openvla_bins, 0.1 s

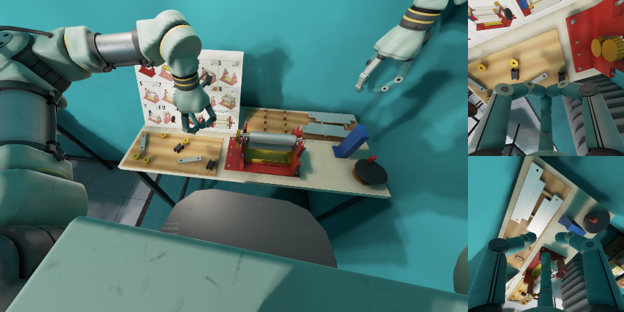R 419 -221 489, 0 56 83, -12 82 -56, 36, tips 0 -26 147, 22 13 146, -23 13 147. L -113 -91 503, 0 56 83, 100 -6 4, 2, tips 0 9 133, 7 -4 132, -8 -4 133. Base. Camera 511, 0 -56 -83

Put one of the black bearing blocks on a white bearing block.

128 128 128 128 128 128 66 128 128 128 128 128 128 128 128 128 129 129 128 128 129 130 0 128 132 128 132 126 128 124 126 128 128 128 128
